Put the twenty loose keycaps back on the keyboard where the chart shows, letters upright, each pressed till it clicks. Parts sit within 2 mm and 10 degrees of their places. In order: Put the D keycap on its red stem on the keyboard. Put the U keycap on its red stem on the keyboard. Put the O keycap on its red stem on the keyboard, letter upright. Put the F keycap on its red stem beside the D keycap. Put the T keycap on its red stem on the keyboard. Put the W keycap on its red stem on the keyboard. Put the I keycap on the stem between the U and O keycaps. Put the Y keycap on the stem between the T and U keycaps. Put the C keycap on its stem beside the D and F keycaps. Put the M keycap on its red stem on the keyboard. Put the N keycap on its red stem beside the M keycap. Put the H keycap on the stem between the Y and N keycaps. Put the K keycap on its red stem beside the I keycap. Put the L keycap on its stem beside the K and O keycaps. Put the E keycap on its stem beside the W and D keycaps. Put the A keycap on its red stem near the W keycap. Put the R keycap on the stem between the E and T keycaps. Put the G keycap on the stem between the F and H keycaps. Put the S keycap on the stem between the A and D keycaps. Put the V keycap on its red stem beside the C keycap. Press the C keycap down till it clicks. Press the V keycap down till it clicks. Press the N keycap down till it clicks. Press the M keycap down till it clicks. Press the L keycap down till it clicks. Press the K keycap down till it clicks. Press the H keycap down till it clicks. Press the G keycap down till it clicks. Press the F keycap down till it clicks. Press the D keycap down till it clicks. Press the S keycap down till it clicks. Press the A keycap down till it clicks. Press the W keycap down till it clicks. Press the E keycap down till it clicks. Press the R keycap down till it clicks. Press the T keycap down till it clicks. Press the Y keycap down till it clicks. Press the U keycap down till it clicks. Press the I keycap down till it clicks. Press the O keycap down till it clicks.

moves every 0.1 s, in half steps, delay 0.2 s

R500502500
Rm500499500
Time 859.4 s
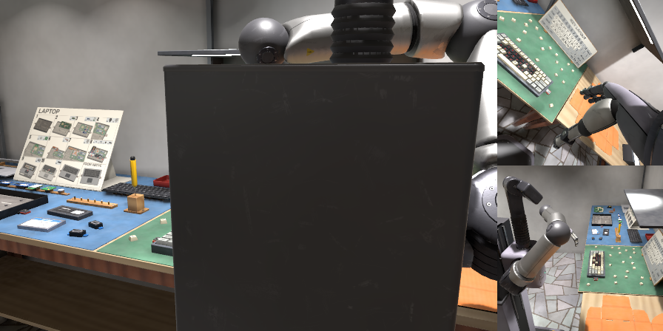C513 R515538428500600500544500590081t513490603i518589604m503590605r489590602e581492407

Ri498500500m500484499r500491501
Ri496500500m500463488r500464495
Ri496500500m501453468r502446473
Ri497500500m502464463r502456456
Rm502483472r502479460
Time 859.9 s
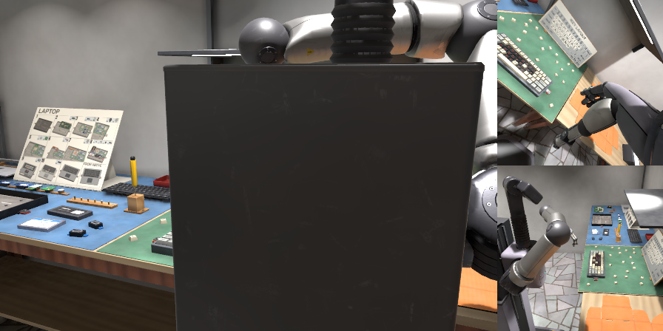C513 R515538428500600500544500590074t513490603i515589604m503563600r489567602e581492407

hold
Rm500498494
Rm500500496r500500497
R500498500
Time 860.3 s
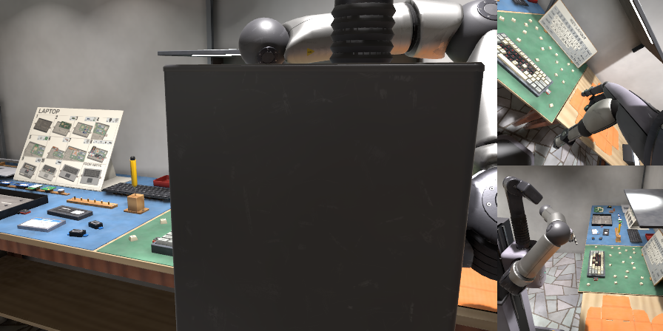C513 R515538428500600500544500590060t513489603i513589604m505536565r491534557e581492407

R500490500e500486500
R500476500e500472500
R498460500e500456500
R498448500e498448498
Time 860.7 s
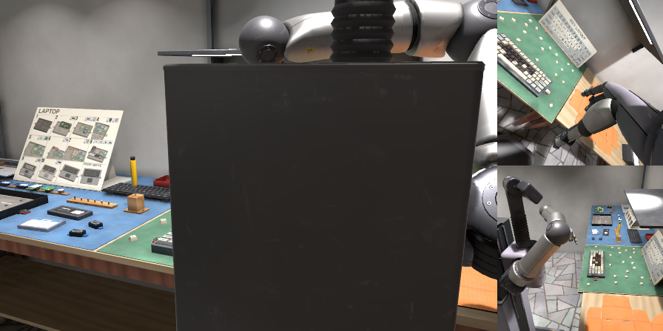C513 R515537428500600500544500590061t513489603i513589604m505537563r491534556e581492406

R498438500e499444496
R500440500e501444496
R500444500e500444498
R500446500e500444500
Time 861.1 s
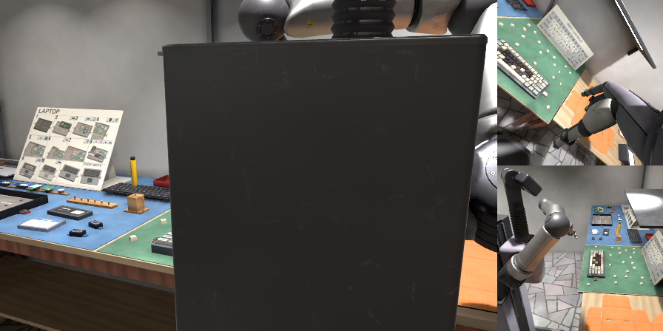C513 R515527428500600500544500590061t513489603i513589604m505537563r491534556e581482406

R500448500e500444500
R498448500e500444500
R500448500e500444500
R500446500e500444498
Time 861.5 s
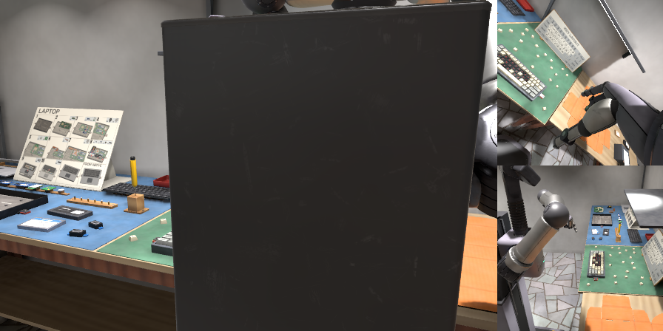C513 R515518428500600500544500590061t513489603i513589604m505537563r491534556e581475406

R500446500e500446498
R500450500e500448500
R498450500e500446500
R498450500e500444500
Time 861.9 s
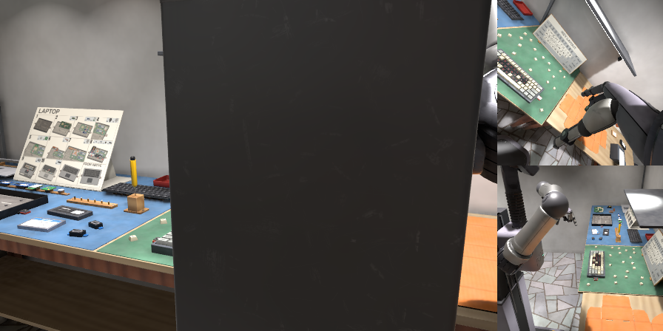C513 R515508428500600500544500590061t513489603i513589604m505537563r491534556e581464406

R498452500e500444500
R500458500e500446502
R500470500e500460502
hold
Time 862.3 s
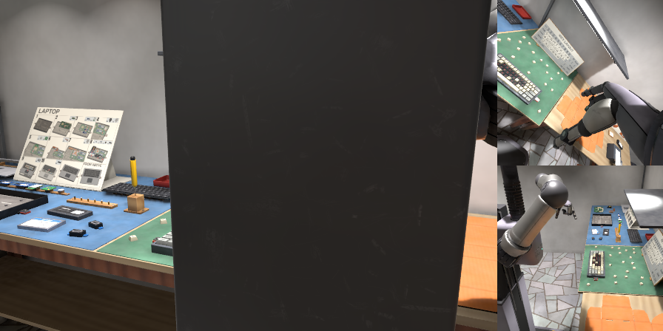C513 R515501428500600500544500590061t513489603i513589604m505537563r491534556e581457406

hold
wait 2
R502502502
R506504511502502500500
R514510527506504501500
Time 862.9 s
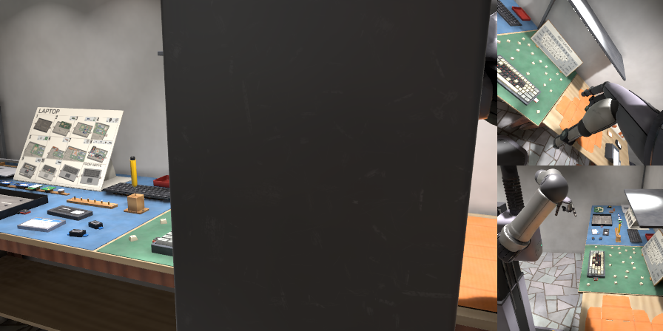C513 R515498428500600500544500590061t513489603i513589604m505537563r491534556e581452407

R525516547512506500500e517496495
R537522567516508499500e526496490
R555526584520510499500e535494486
R573530597523510498500e543498483
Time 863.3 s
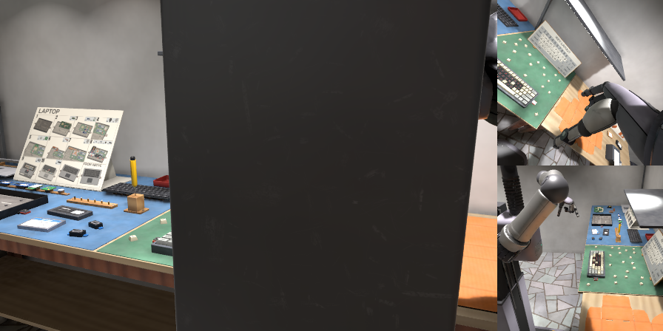C513 R518499433500600504546496589061t513489603i513589604m505537563r491534556e583452406

R594536607525510496500e552500480
R615542612528510492500e559504477
R636548610526508490500e563506474
R655554603524506488500e570508467
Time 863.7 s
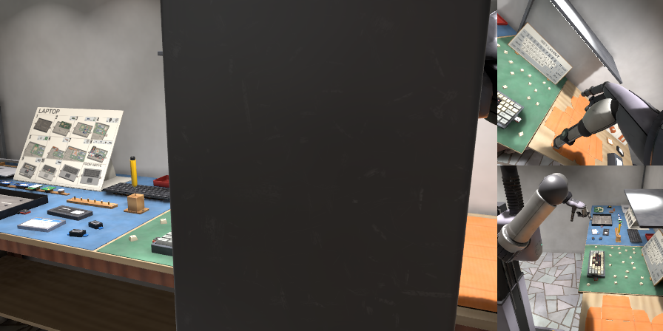C513 R530504450502599517551485585061t513489603i513589604m505537563r491534556e591452403

R672564587519502485500e573510462
R683576567513498484500e576514458
R690590542507496483500e579518452
R688604513499492484500e580522448
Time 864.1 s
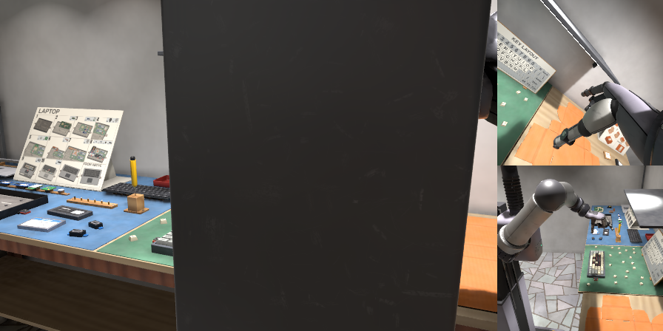C513 R556513467509595529552470580061t513489603i513589604m505537563r491534556e603454398

R681616484492488487500e579526442
R668624455485486491500e575530438
R649630432480484497500e570530435
R628628412478484500500e562530433
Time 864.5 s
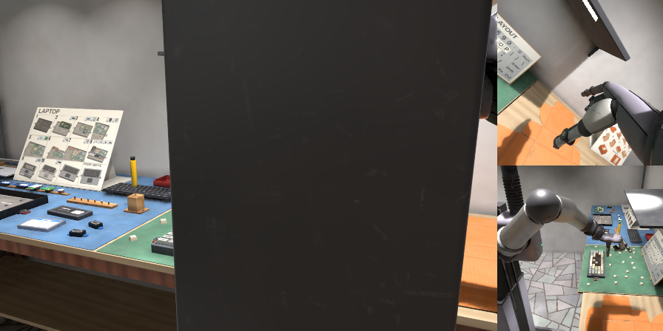C513 R584527471516594530546466582061t513489603i513589604m505537563r491534556e613457392

R608622400477484504500e552528434
R586614395477486506500e545526435
R570602394478488509500e537524439
R554592395480488511500e530522442
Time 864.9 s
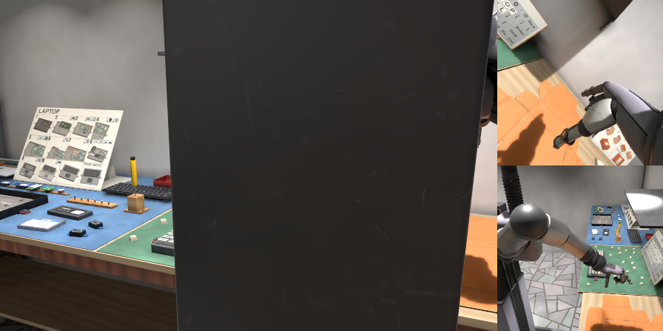C513 R609551455514597519537477590061t513489603i513589604m505537563r491534556e626463378

R541580399480490511500e523518447
R528570407482492511500e518516454
R517558420484492512500e513512462
R509548433486494510500e509508471
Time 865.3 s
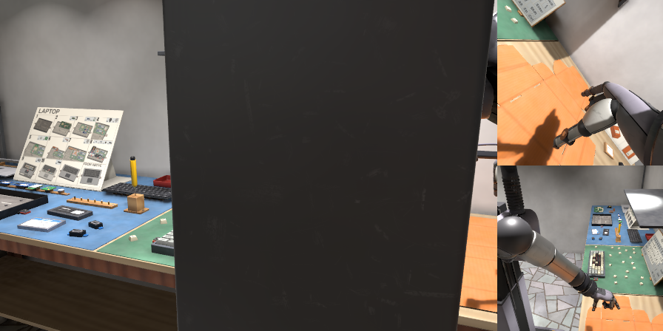C513 R618564440507599510532489594061t513489603i513589604m505537563r491534556e630467371

R503536448490494509500e506506479
R500524465493496505500e502502486
R499514482e501500492
Re501498494
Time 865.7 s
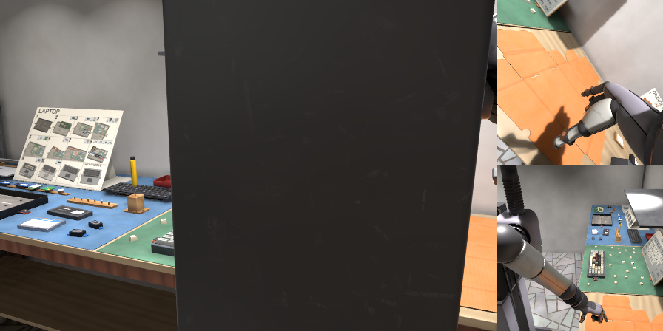C513 R620573427501600501528498596061t513489603i513589604m505537563r491534556e632469365

hold
hold
hold
hold
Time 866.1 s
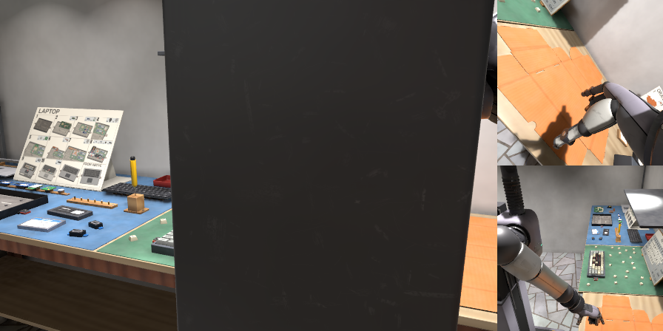C513 R620574425500600500528500596061t513489603i513589604m505537563r491534556e632470364

hold
R496502501
hold
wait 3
B500503500
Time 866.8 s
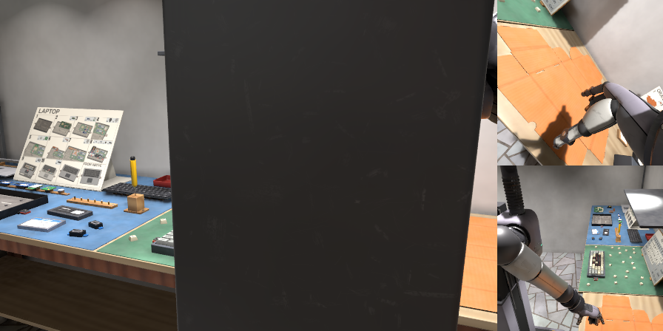C513 R620575425500600500528500596061t513489603i513589604m505537563r491534556e632470364

B501509501
B501518501
B502526501
B503535502
B503542503
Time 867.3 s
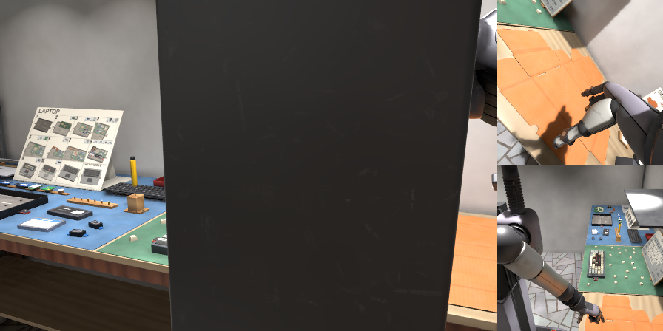C513 R617575427500600500527500596061t513489603i513589604m505537563r491534556e629470367

B503549503
B504555503
B505560504
B505564504
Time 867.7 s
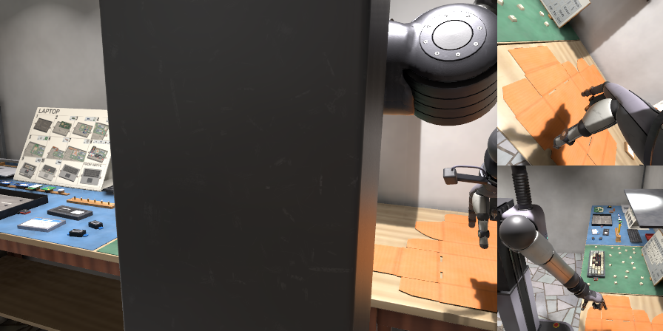C513 R599575438500600500527500596061t513489603i513589604m505537563r491534556e609470379

B505568504
B505571504
B505572505
B505571505
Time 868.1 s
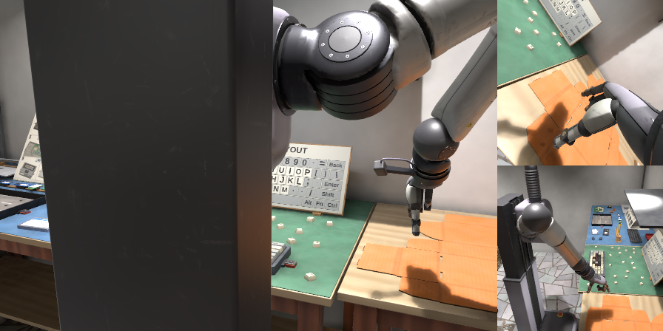C513 R577575451500600500526500597061t513489603i513589604m505537563r491534556e590470391

B505570504
B505569504
B505566504
B504562504
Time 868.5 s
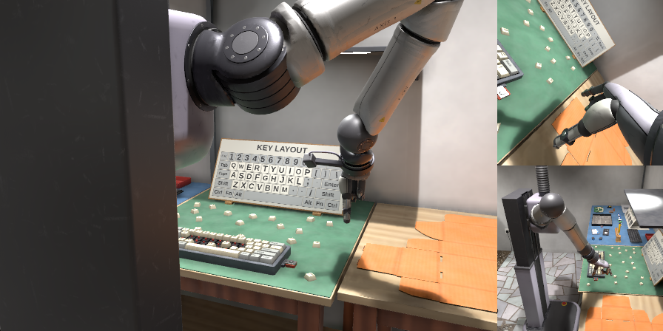C513 R546575469500600500524500597061t513489603i513589604m505537563r491534556e557470411

B504557504
B504552503
B504545503
B503538502
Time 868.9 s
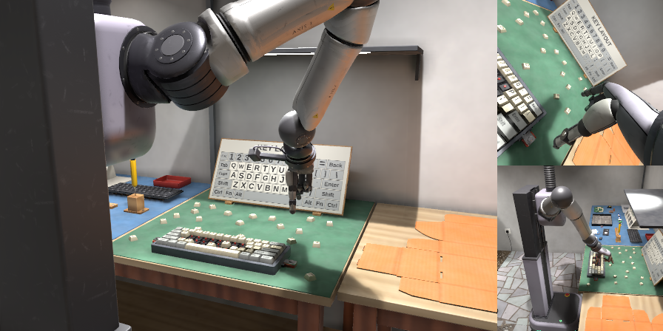C513 R522574482500600500523500597061t513489603i513589604m505537563r491534556e535470423

B502530502
B501522501
B501513501
hold
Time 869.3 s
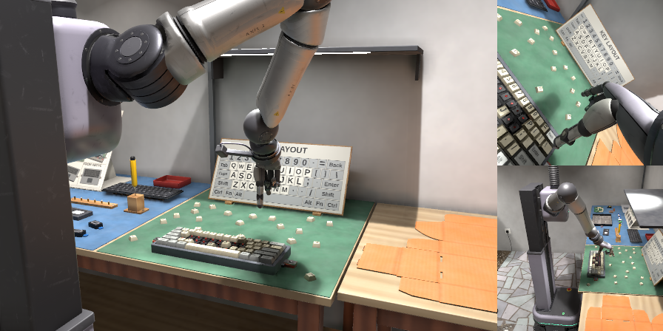C513 R509574490500600500523500597061t513489603i513589604m505537563r491534556e525470429

hold
hold
hold
hold
